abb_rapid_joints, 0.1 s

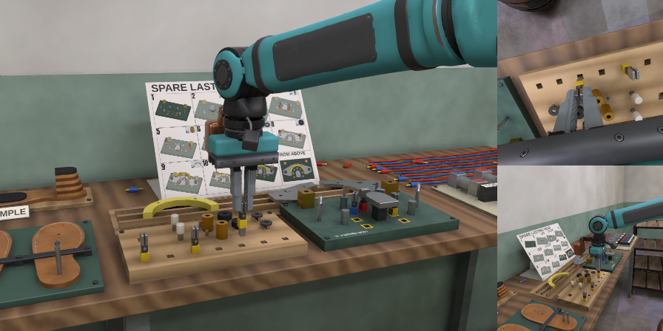R joints 37 1 102 0 76 18, 543 -367 81, 0 0 -100, 82 57 0, 10. Base. Camera 348 403 379, 23 -93 -28, -97 -24 2
MoveAbsJ [37.3,1.2,102.1,0.0,76.3,17.9], vmax, fine, tool0;
g_MoveTo 10.0;
Set_base [0.0,0.0,0.0];

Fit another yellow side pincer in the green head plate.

MoveAbsJ [40.3,0.0,98.9,0.0,80.8,14.8], vmax, fine, tool0;
g_MoveTo 0.0;
Set_base [0.0,-0.1,0.0];
